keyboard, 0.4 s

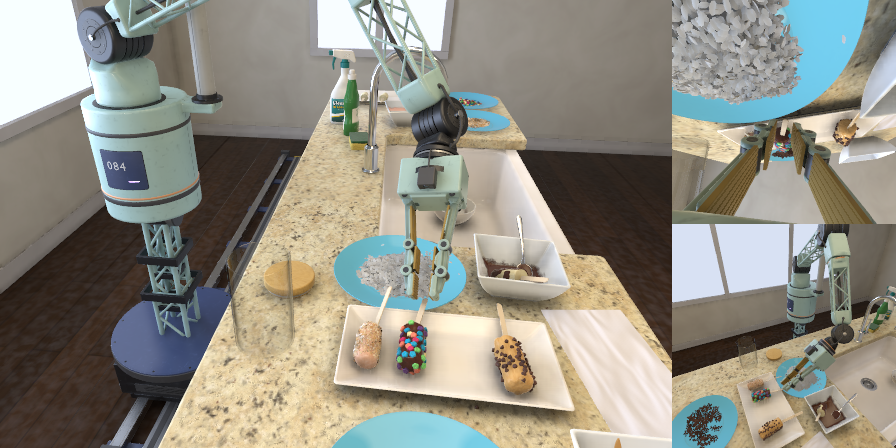R 159 516 694, -15 63 -76, 91 -20 -35, 26. Camera 577, 0 49 87, 100 0 0

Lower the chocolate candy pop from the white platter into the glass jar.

> a1 f8 s7
